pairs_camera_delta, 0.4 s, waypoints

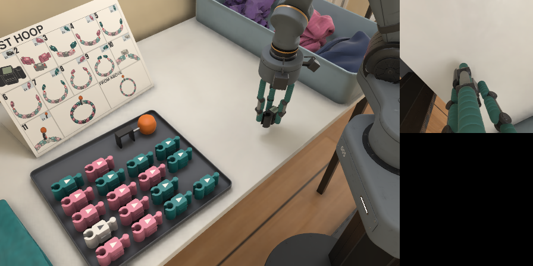R 190 -52 1011, -3 69 72, -79 -46 40, 42. Base. Camera 766, 3 -68 -73

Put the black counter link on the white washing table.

position x=+6 y=+20 z=+30 rotation rx=+0.2 ry=+0.1 rz=+0.1 grip=-12 | base forward=+0 left=+0 turn_left=+0.0
